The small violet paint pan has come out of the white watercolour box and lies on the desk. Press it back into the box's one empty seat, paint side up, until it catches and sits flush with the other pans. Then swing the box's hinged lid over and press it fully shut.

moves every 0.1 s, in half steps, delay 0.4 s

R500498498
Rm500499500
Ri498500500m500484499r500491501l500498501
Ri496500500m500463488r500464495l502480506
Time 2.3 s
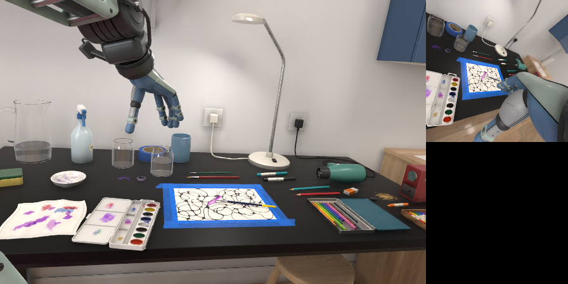C516 R472535398500600500555500583080t513490603i518589604m503590605r489590602l476588586e436481274

Ri496500500m501453468r502446473l505455497
Ri497500500m502464463r502456456l506448473
Rm501484473l503467461
Rm501496488l502489470
Rm500499494l500500486
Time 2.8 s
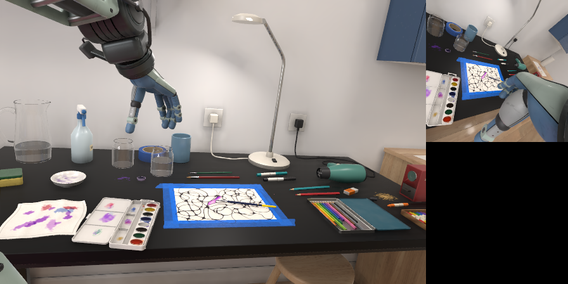C516 R472535398500600500555500583078t513490603i516589604m503572603r489577603l477582588e436481274

R498500500t500501500m500500496r500501495l501501495
R495508512500496500500t500508501i500492501m500500497r500501496
R490520533500492500500t500511498i500489497
R485534557500486500500t500514492i500487491
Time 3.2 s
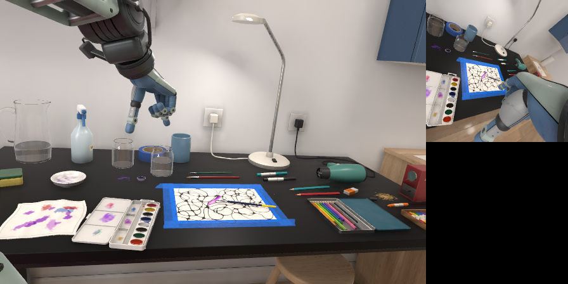C516 R472535398500600500555500583061t513489603i513589604m505537567r491533560l482532555e436481274

R481546577502480500500t500513487i500488487
R479554587502478500500t500510489i500490490
R477556590500478500500t500510493i500490495
R475556592500476500500t500506499i501495499m500500499r500500499l500500499
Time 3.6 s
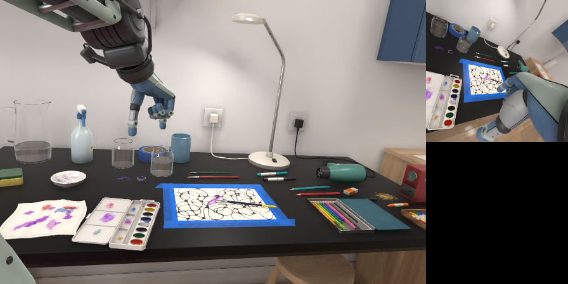C516 R471538403500600500552500586046t513499603i513578603m505537562r491534556l482533550e438479277

R475556590502476500500t500500499i501497500m500499500r501500500
R477556590502478500500t500503499i500496499m500499500r500500499
R475556592502478502500t501513496i502487495m500500498r500500498l500500499
R475556592502476502500t501502500i499500500m500501500r499500500l500500501
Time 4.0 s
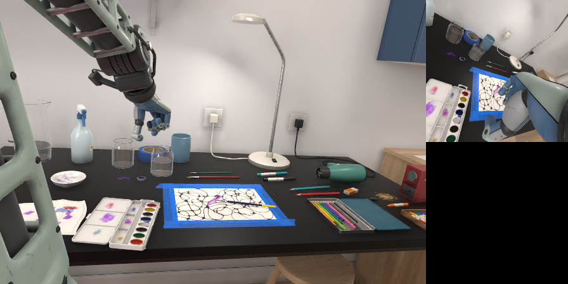C516 R466550423500600500537500593025t513513591i513565592m505537562r491534556l482533550e449473295

R475556592502476500500t501505499i501496499m500501500r500501500l500499500
R477556590502476500500t500495501i499507502m500500502r500500501l500500501
R477556590502476500500m500500501
R477558592502478500500
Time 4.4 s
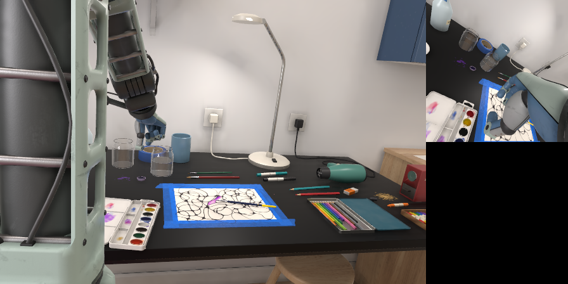C516 R462561440500600501522499597017t513517590i514559590m505536562r492534555l482533549e465470320

R475556592502478500500
R475558590500478500500
R479564585500482500500
R480570575502488500500
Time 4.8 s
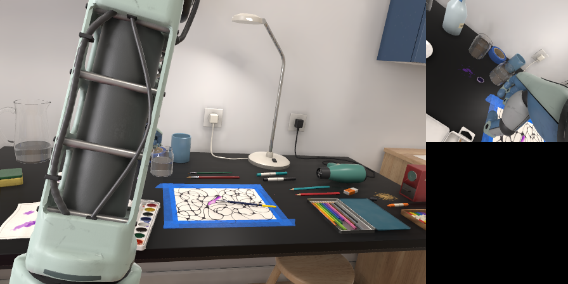C516 R457575463500600501502499600019t514517590i514562591m505537562r492534555l482533550e481476346

R482572563502492500500
R487564547
R492548533
R495524516
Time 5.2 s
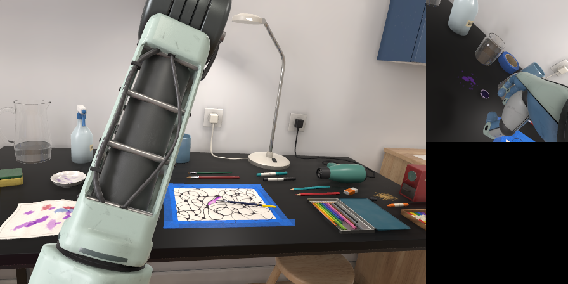C516 R452589483500600501487499599020t514517590i514563591m505537562r492534555l482533550e488488370

R498508506
hold
hold
hold
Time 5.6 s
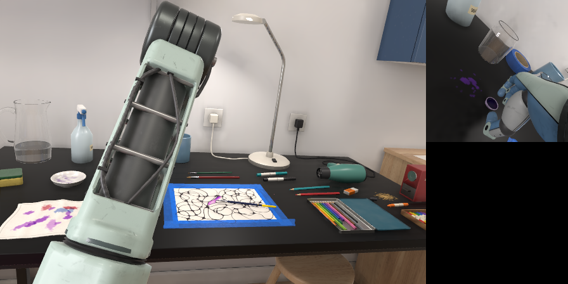C516 R450602493500600501485499599020t514517590i514563591m505537562r492534555l482533550e486497384

hold
hold
R500494496
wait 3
R500500500500498500500
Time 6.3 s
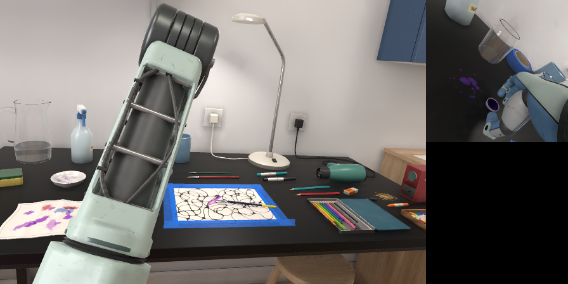C516 R450602493500600502485498599020t514517590i514563591m505537562r492534555l482533550e485498385

R500504504500496500500
R500506506500496500500
R500506506502496500500
R500506504
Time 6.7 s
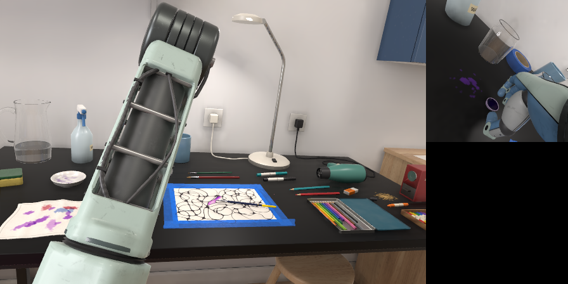C516 R450602493500600502485498599020t514517590i514563591m505537562r492534555l482533550e485498385

R498508500500498500500
R498508500
R500508500
R500508498
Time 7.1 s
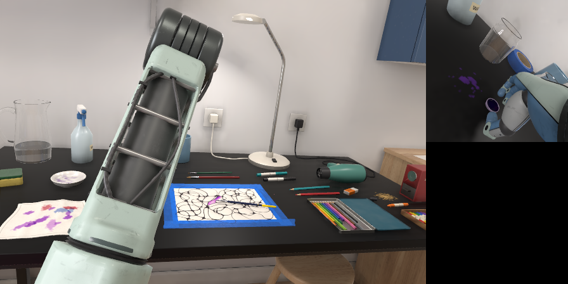C516 R450603494500600502482498598020t514517590i514563591m505537562r492534555l482533550e487500386

R500510498
R500510498
R500498498
Ri500500501
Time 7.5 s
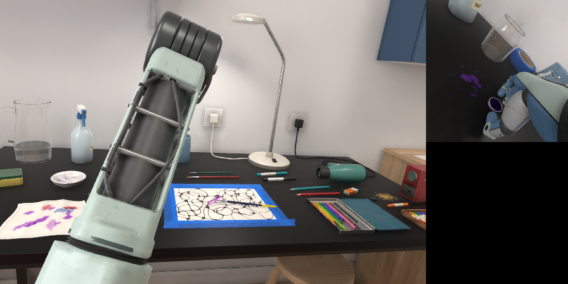C516 R450606495500600502481498598020t514517590i514563591m505537562r492534555l482533550e487501388

hold
hold
hold
hold
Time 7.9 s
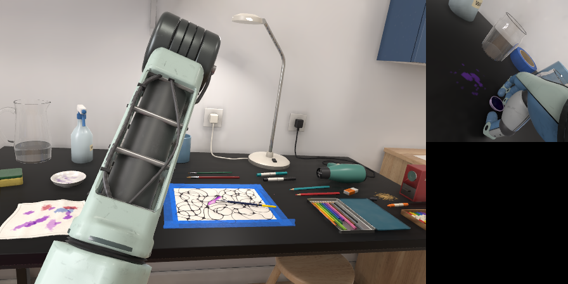C516 R450607495500600502481498598020t514517590i514563591m505537562r492534555l482533550e486501388

R500498500t500501501i500499501
R500498502t500505500i500495500
hold
R500500500i501495500
Ri501495500
Rt501501500
Rt501502500i500496500
Rt501503500i500496500
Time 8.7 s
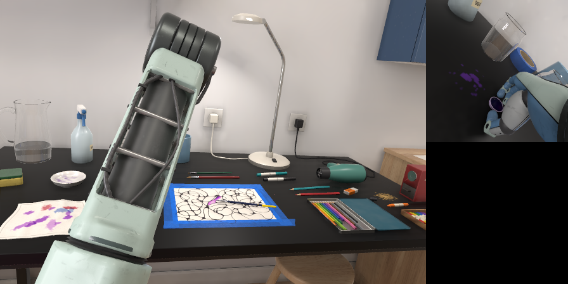C516 R450607495500600502481498598015t514520590i514559591m505537562r492534555l482533550e487501388

Rt500499500i499500500
R500496496t500502499i500498499m500500498r500500499l501500499
R501484490m500500497r500500497l501500498
R505466478t500503499i500497499
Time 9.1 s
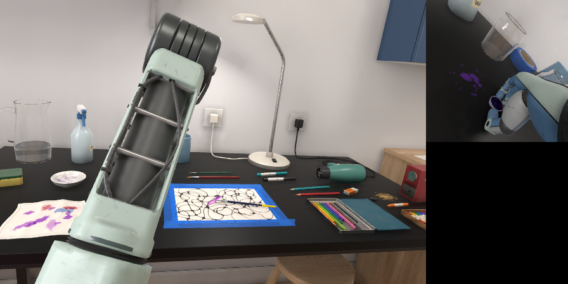C516 R450607495500600502481498598012t514522590i515555591m505537562r492534555l482533550e487501388

R511458451500500502500m500500497l500500498
R518462425t500502500i500496500r500500498l500500498
R524474404500504500500m500500497r500500498
R524488394500510500500t500502500l500500498
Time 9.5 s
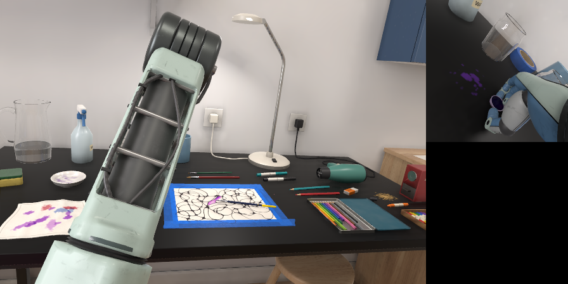C516 R450607495500600502481498598010t514523590i515554591m505537561r492534555l482533550e487501387

R524496392500512500500t500503499i500496498m500500498r500501499l500501498
R526498392498510500500t500504499r500501499
R528498390498510498500i501496498
R526498392500512498500r500501499
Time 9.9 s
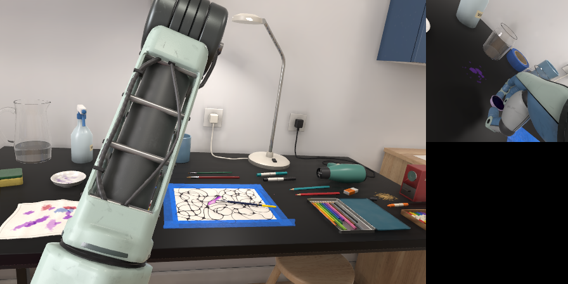C516 R454599480499600502483498598008t514524590i515552591m505537558r492534551l482533547e487490374

R522498395500510500500
R524498396498510500500
R526504400498510498500
R520512407500508498500
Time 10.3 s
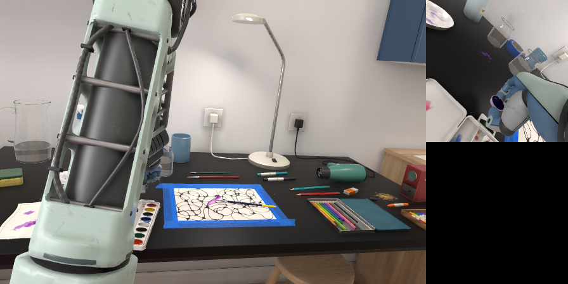C516 R459599459499600502490498599007t514525590i515552591m505537556r492534550l482534545e474479356

R518516427e494492462
R513516451
R507510476
R500504492
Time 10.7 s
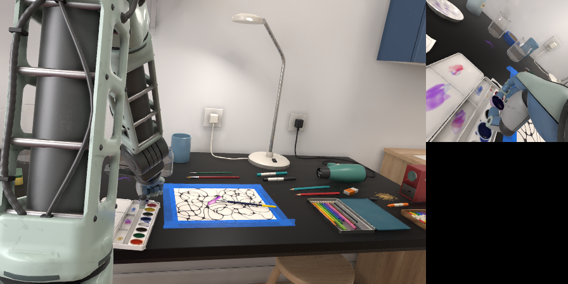C516 R465599434499600502498498600007t514525590i515552591m505537556r492535549l482534545e464474340

hold
hold
hold
hold
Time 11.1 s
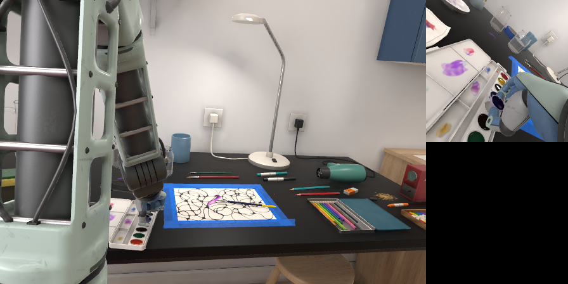C516 R467602423500600502500498600007t514525590i515552591m505537556r492535549l482534545e463472334

hold
R498498500
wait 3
R500502496
R500506494500498500500
R500508496
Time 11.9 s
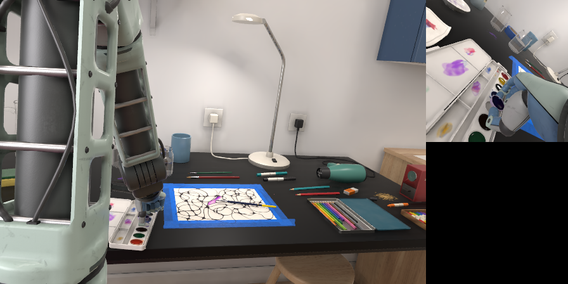C516 R467603423500600502500498600007t514525590i515552591m505537556r492535549l482534545e462473335

R500508498
R500508498
R500506498
R500498498
hold
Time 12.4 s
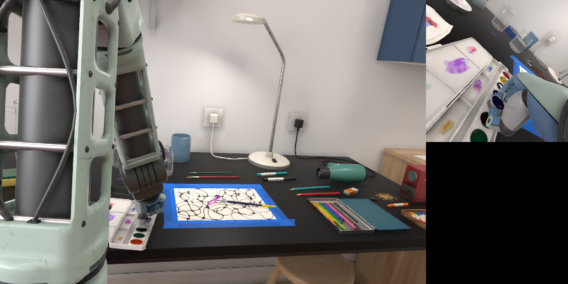C516 R467604422500600502499498600007t514525590i515552591m505537556r492535549l482534545e462473336

hold
hold
hold
hold
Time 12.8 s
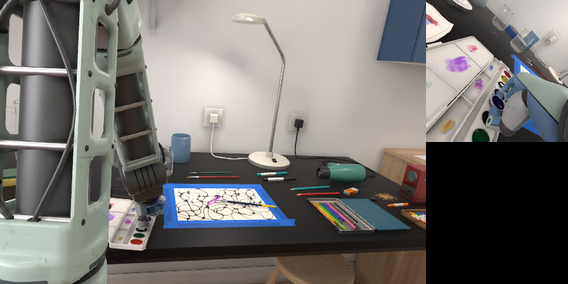C516 R467605422500600502499498600007t514525590i515552591m505537556r492535549l482534545e462473336

R500498500t501502499i500497499
R502498500t500501500i500499500
Rt500499500i500501500
Rt499498500i500502500
Rt499496500i500503500
R500496498t499495501i499504500
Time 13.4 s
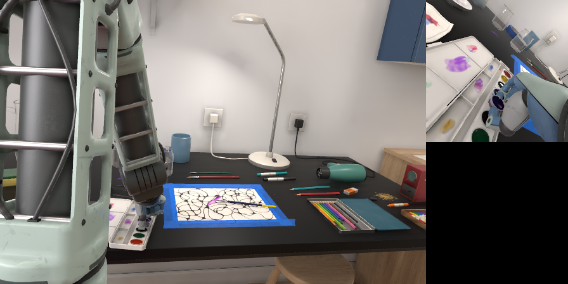C516 R467605422500600502499498600007t514525590i515552591m505537556r492535549l482534545e462473337

R500490498t499493501i499509500m500500503r500500502l500500501
R498482498t500496500i499507500m500500505r500500503
R500478498498500506500m500500505
R502476498499502512500l500500501
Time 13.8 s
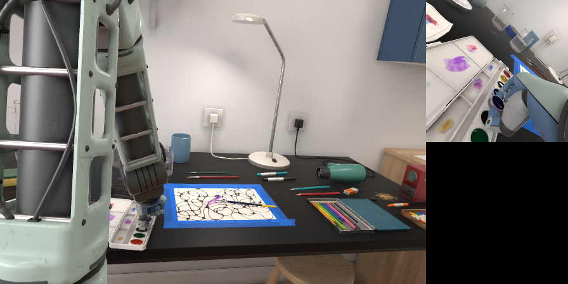C516 R468605423500600502499498600010t514523590i515554591m505537556r492535549l482534545e462473337

R506476498499502512500m500500502r500500502l500500501
R502484498l501498503
hold
Rr500500501
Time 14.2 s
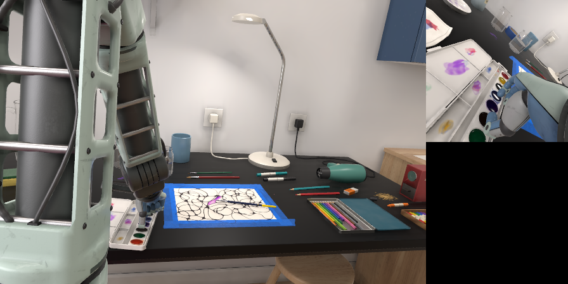C516 R468602422498600501499499600020t513517591i514562591m505537560r492535552l482534546e465472333

Rr500499501l500500501
hold
R500498498
Rt505502501i500503502m500500502
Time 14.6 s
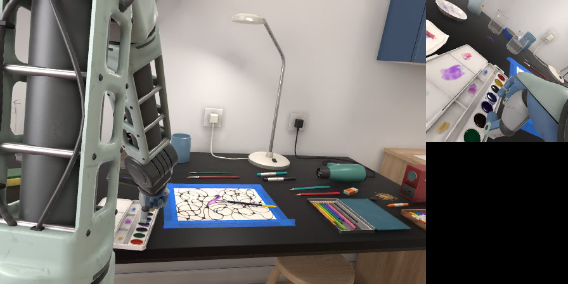C516 R468599422493600501500499600020t514517591i514562591m505537562r492535554l482533548e468472330

Rt524515502i500519506m499501515r500497505l500500502
Rt539532496i501536504m498528540r498507530l499501516
Rt538547483i506548492m498572535r495543545l493521535
Rt517552473i507537486m499588507r493580527l484558529
Rt497543473i507519489m500566484r494576502l485568506
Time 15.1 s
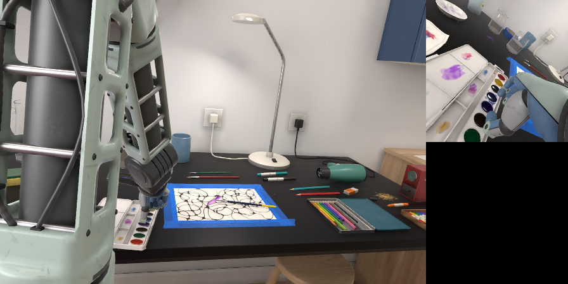C516 R468599422493600501500499600020t517518591i514564593m505536563r492534555l482532549e468472330

Rt491524484i504507494m501521489r499546485l489545492
Rt492509495i501500501m501502498r501514490
Rt496494506i495480515m500481511r501497501l499502498
Rt493482511i492452524m499439509r502459514l502481510
